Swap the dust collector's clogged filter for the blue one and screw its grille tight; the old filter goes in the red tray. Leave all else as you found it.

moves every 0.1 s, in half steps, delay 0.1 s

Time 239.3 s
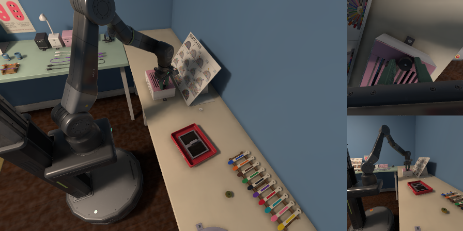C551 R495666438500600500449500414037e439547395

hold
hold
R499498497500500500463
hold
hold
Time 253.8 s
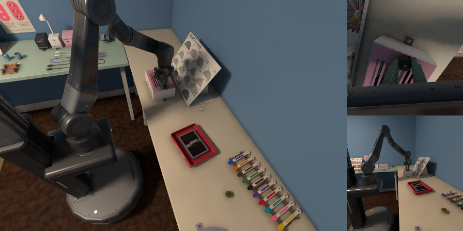C551 R495666437500600500425500434024e440547395

R498500499500612500500
R500500500500612500500
R500500500501614498500
R500500500501614498500
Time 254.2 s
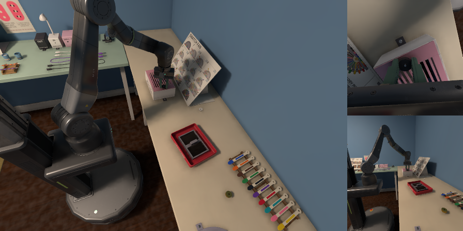C551 R495666437500600500403500525024e440547395

R500500500500612500500
R500500500500612500500
R500500500501612498500
R500500500500612500500
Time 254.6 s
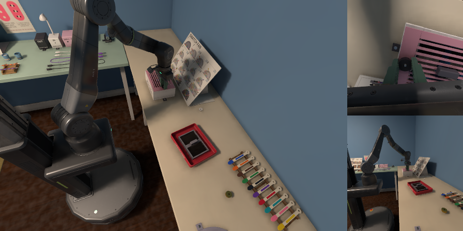C551 R495666437500600500456500590024e440547395

R500500500500614500500
R501500498500614500500
R501500498500612500500
R501500498500612500500
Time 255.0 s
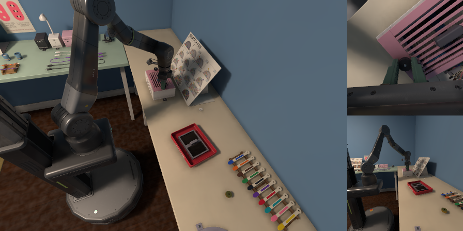C551 R495666437500600500530500595024e440547395

R501500498500612500500
R501500498500612500500
R501500498500614500500
R499500497500614500500
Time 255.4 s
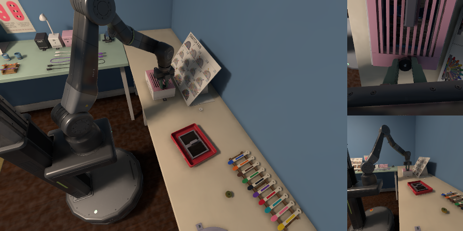C551 R495666438500600500596500530024e440547395

R499500497498590499500
R499500497498544499500
R499500497500514500500
hold
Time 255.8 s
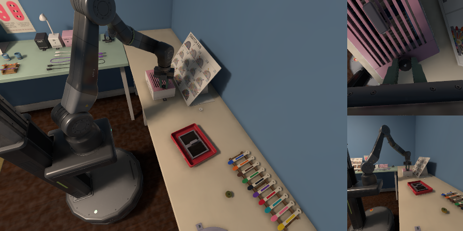C551 R495666438500600500600500492024e440547395

hold
R499500497500506500536
hold
hold
hold
